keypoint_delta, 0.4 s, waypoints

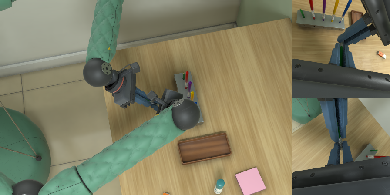R -25 1440 652, -41 76 50, 35 -38 86, 9. L -54 1430 659, 68 72 -13, -2 -16 -99, 9. Camera 1576, -4 90 43, 100 4 0

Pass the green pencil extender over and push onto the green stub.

R500500501495505486506494512 L500500500501501509500498491
